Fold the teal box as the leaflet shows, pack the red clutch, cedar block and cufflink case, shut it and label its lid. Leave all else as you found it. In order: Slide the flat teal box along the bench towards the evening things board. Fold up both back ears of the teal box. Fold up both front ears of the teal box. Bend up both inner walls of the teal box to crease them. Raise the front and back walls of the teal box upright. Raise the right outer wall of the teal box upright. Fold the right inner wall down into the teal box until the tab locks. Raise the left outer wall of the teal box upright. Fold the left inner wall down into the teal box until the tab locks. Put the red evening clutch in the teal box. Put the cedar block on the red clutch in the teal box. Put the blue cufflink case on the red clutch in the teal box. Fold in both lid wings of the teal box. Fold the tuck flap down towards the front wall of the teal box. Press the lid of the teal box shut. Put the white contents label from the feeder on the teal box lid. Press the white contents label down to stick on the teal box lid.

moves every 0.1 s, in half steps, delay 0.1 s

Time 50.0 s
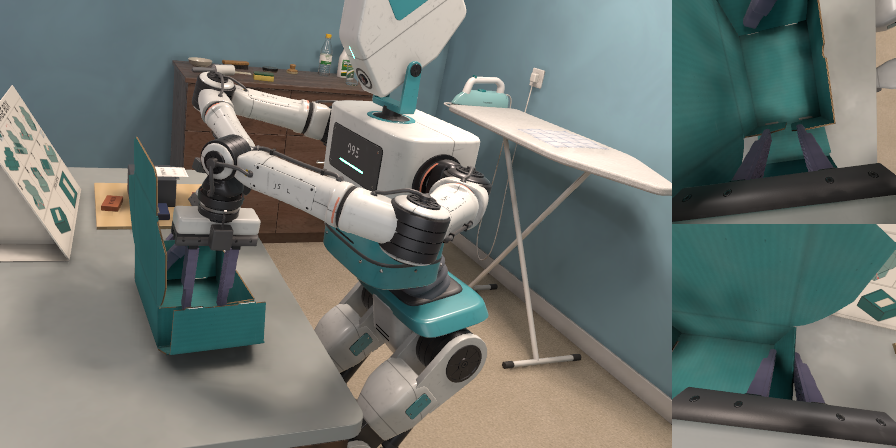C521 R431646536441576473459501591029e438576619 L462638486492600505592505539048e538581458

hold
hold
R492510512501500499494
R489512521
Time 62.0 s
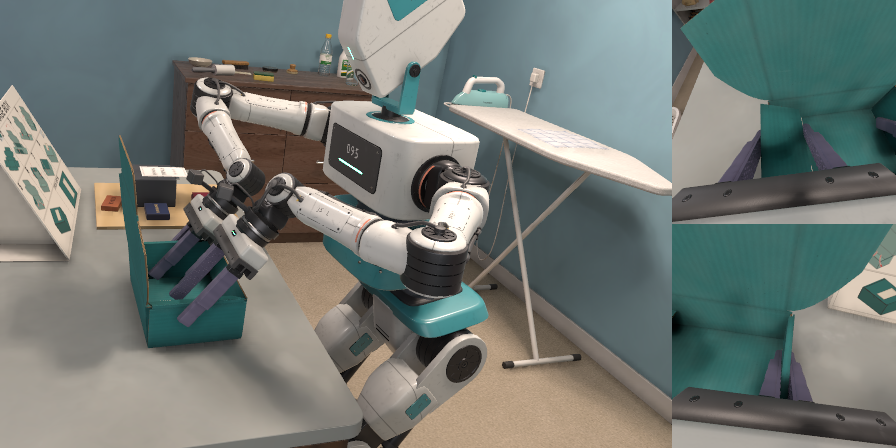C521 R428653539440576474460500592009e437579621 L451643490441577476460498592068e546590454

L501526477500498500494
L507518475500498500494
L505510482500498500494
L502502490500498500494
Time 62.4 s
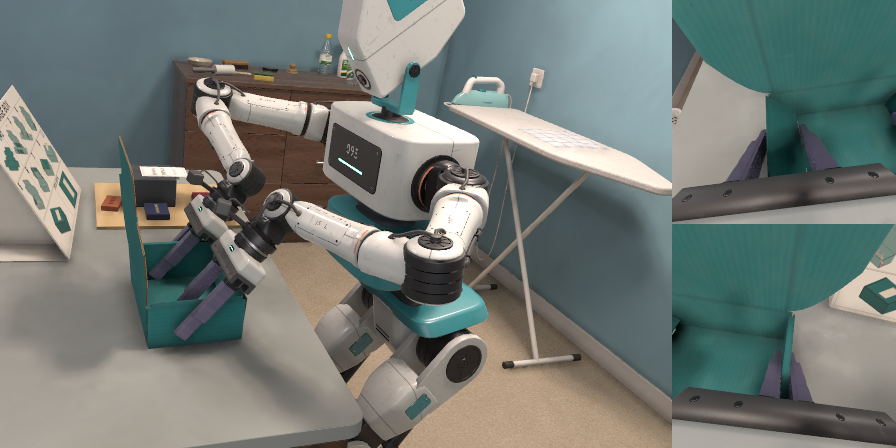C521 R428654538441577474460500592009e437579620 L451649487441577475460500592057e547593454

L500500494499498499494
L500500494499498499494
L500500494499498501494
L500500492499498501494e500490500
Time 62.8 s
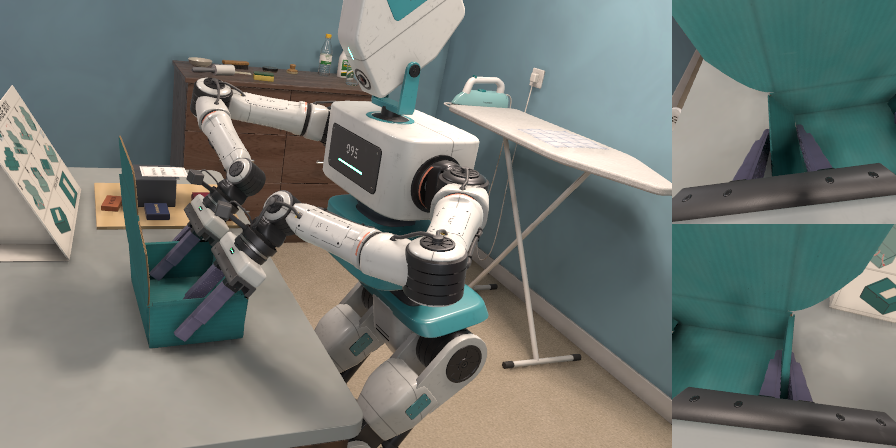C521 R428653538441577474460500592009e437579621 L452650486441577475460500592046e548593454

L500500492500498500494e499490501
L500498492499498499494e500496500
L502500490499498499494e504502499
L500500492499498499494
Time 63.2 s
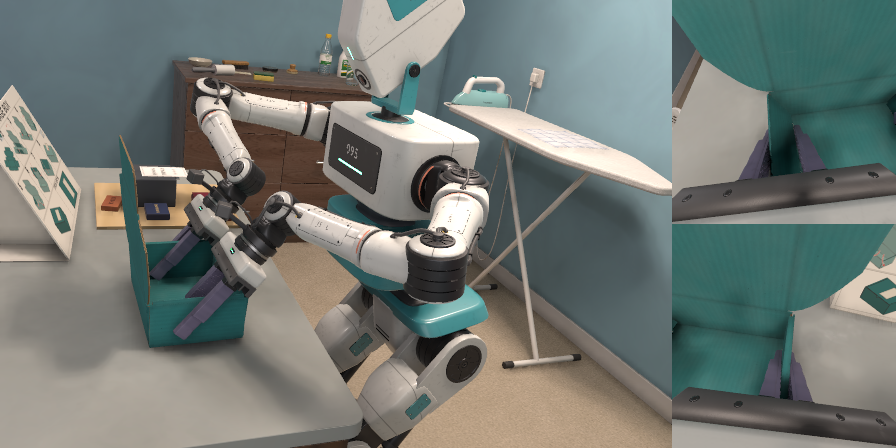C521 R428653538441576474460501592009e437579621 L451649486441577475460499592037e548592454

hold
L500500494500498500494
hold
hold
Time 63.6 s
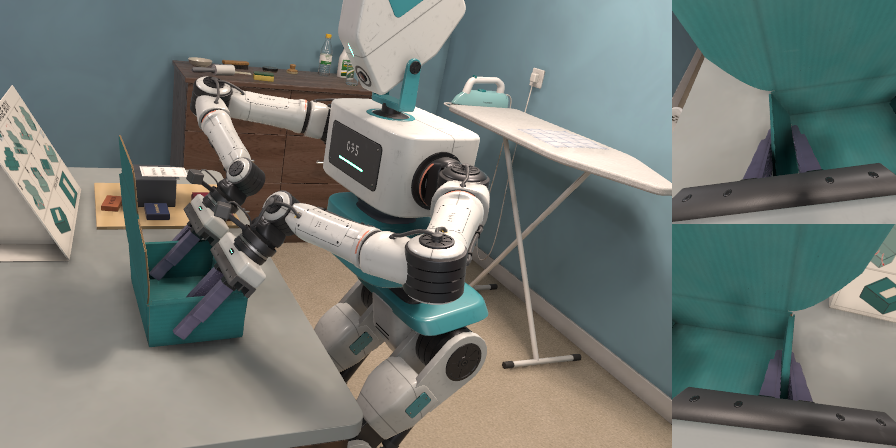C521 R428653538441577474460501592009e437579621 L452650486441577474460500592028e548592454

R500502503503498500527 L505500485499500501494
L507502478
L505504482500498500494
R498492504 L502504493
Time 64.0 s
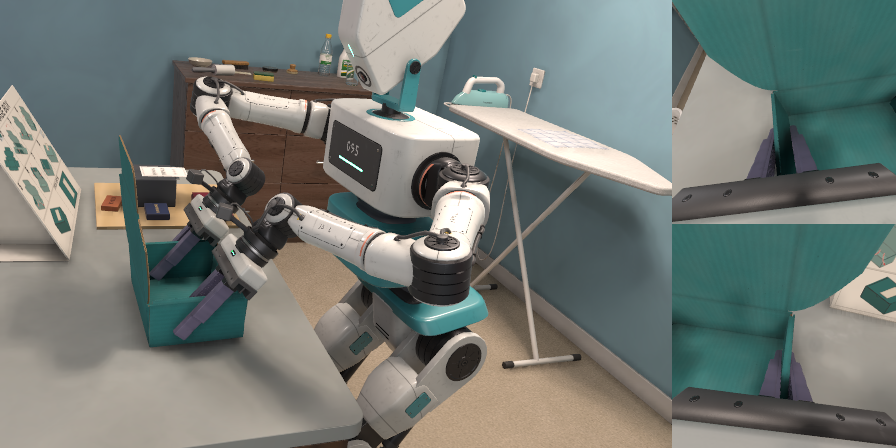C521 R428653538442577473460501592009e437579621 L452650485441576475461499592024e550592453

R504458504500500497500 L501502501499498499494
R510422505500500494500
R513406499501498483500 L500498500500500500494
R518410487500496473493
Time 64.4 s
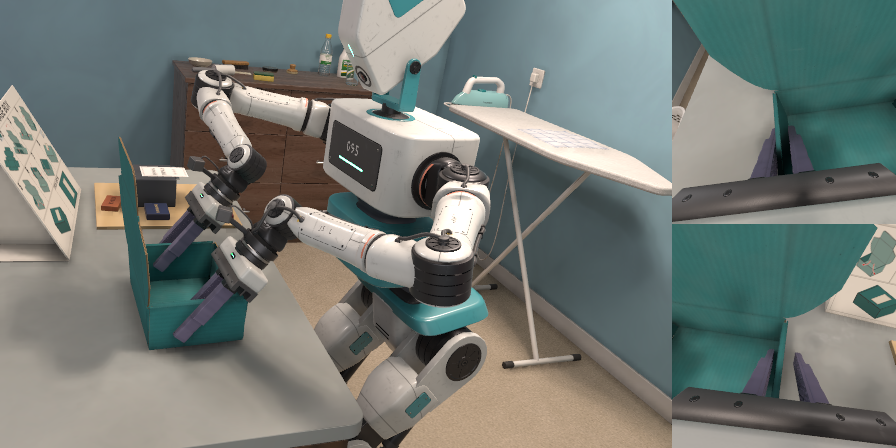C521 R429645539443578474460501591036e437574623 L453650483441577474459500591017e550592453

R527426462502494469500 L500500500500500500494
R537448437502496469500
R541472420500496467500 L500500500500500500496
R540490413500496467500 L500500500
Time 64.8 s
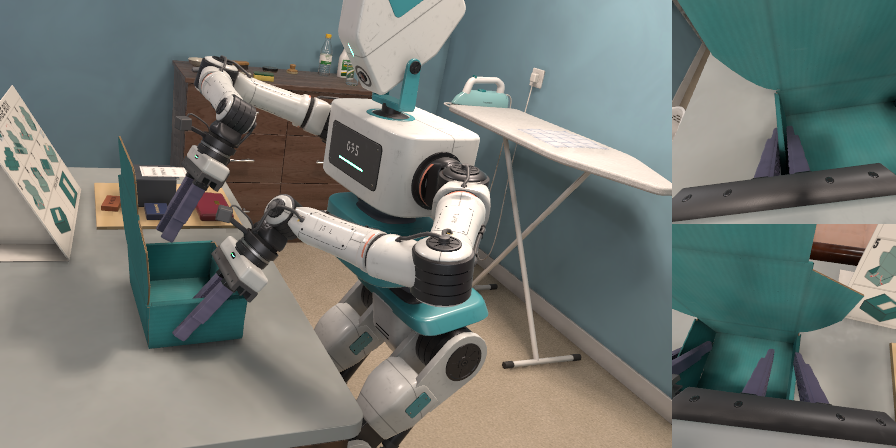C521 R435628531462589473458509590036e439567622 L453650483441577474459500591011e550592453

R539500411499494469494
R540502410499494469500
R539500411499496469494 L500500500500500500497
R539500411499496469500
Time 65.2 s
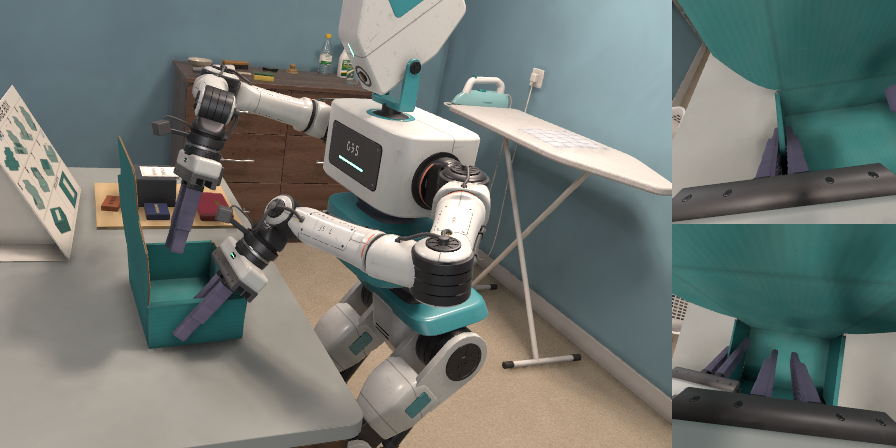C521 R443627515484595473458518589023e443570604 L453650483441577474459500591009e550592453

R537500410499496472494 L500504500
R537506413498498477500 L500510500501500501497
R531532429499500487496 L500514500
R520556450 L500518500
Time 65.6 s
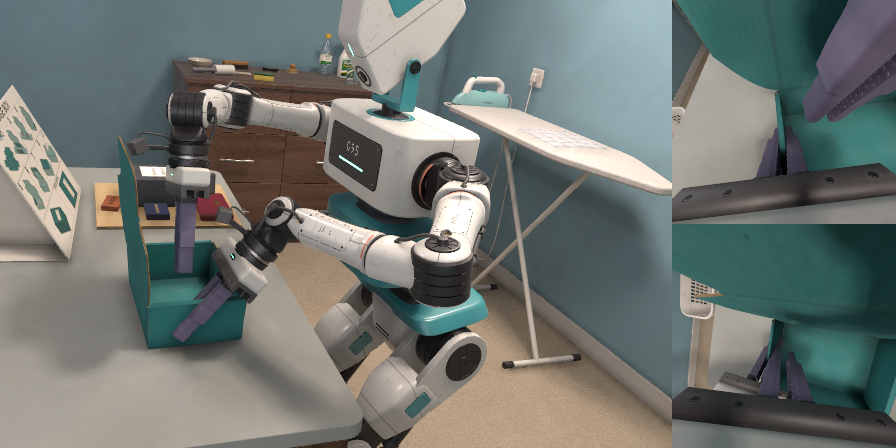C521 R453627493509596473461528587011e455575584 L452651483441576474459500591009e550593453

R506552473499500501497 L501524501
R498538491 L501528501
R496530498 L501534501
R496540498 L501538501
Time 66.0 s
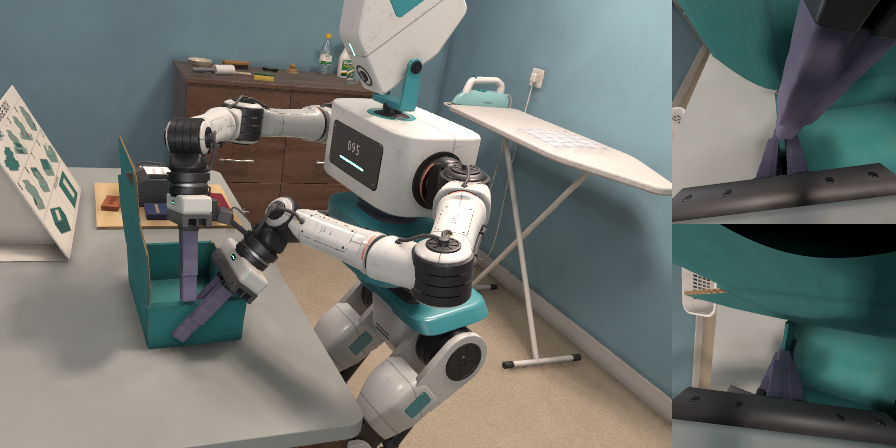C521 R456636486511595472461530587000e460580578 L452651483441576473459500591008e550593453

R496546498 L501544501
R496552498 L501546501501500499504
R494552497 L501546501
L501546501
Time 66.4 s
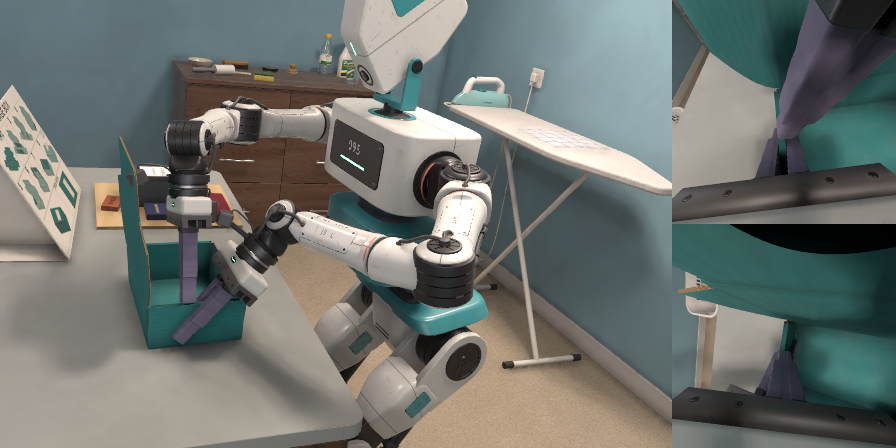C521 R456637486511595471461532586000e459581579 L452652483440576474459500591009e550594453

R497548497 L501548501
L501550501
hold
L501546501
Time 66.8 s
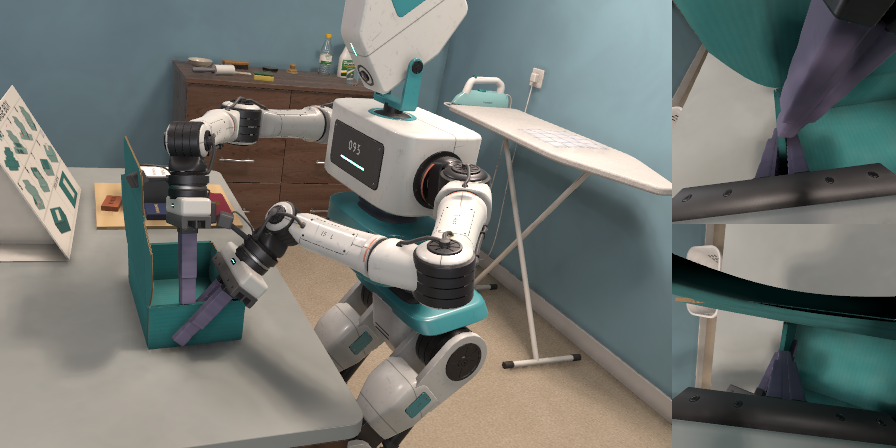C521 R456637486511595470461532586000e459581579 L452653483440576474459500591010e550595453

hold
hold
L501544501
hold
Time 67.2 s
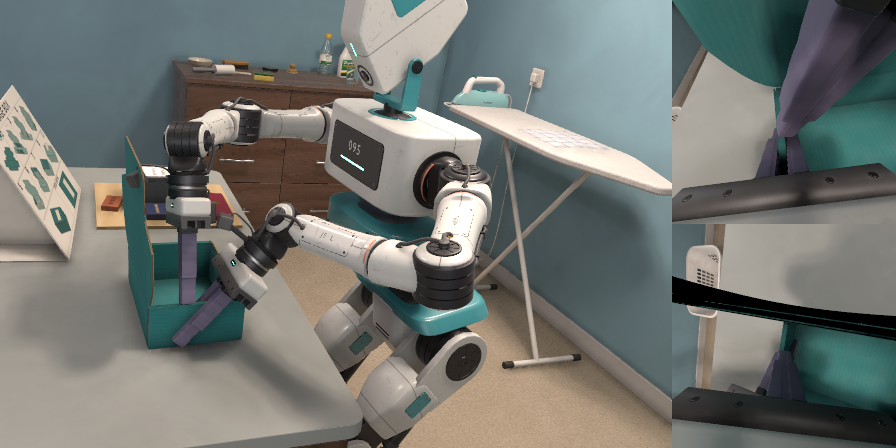C521 R456637486512595470461532586000e459581579 L452653483440576474459500591010e550595453

hold
L496508496501500499500
hold
hold
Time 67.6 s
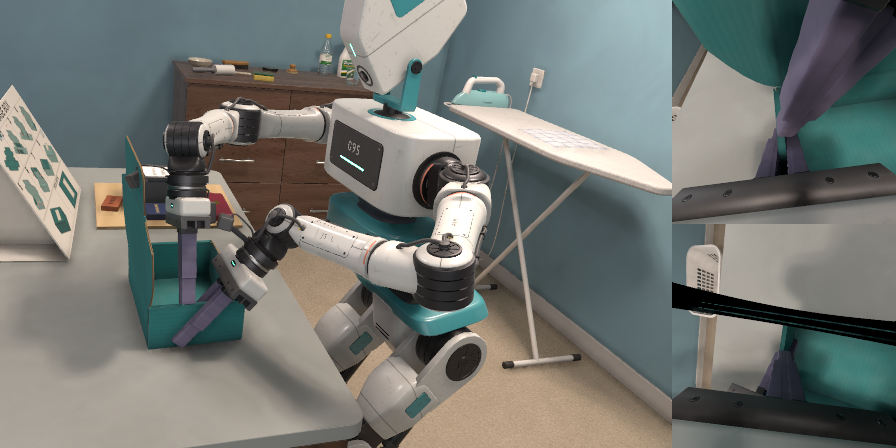C521 R456637486512595470461532586000e459581579 L452653483440576474459499591009e551595453

hold
L497506497501500499500
hold
R497548500
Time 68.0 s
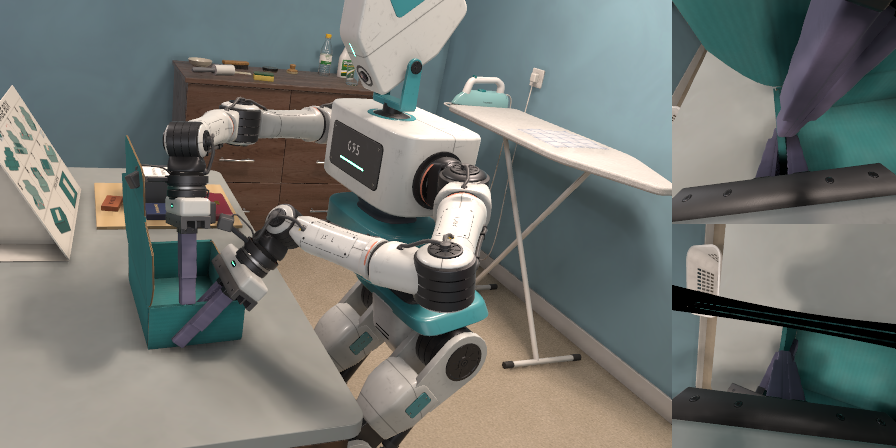C521 R456637486512595470461532586000e459581579 L452653483440576474459498591009e551595453

hold
L497504497500500500500
hold
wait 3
R498512504 L497506497500500500527
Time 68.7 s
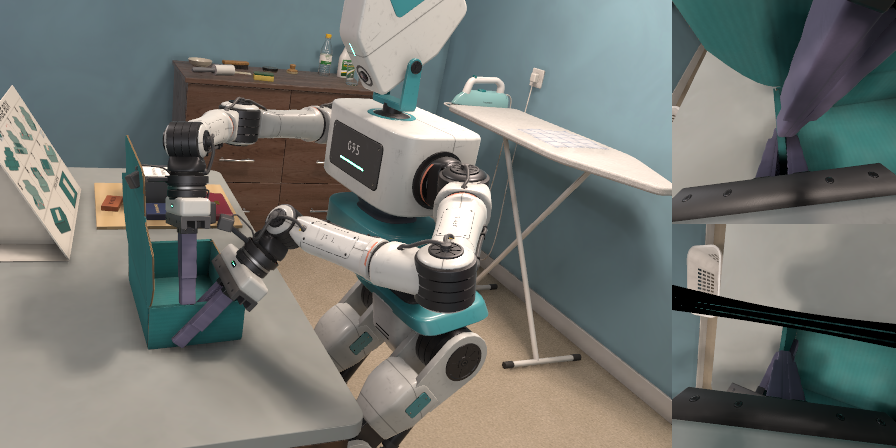C521 R456637486512595470461532586000e458581579 L452653483440576475459498591009e551595453

R499478511
R495466545506506503500
R489470583504512502500 L501502499500500497500
R486488604504522499500 L508486503499500496500
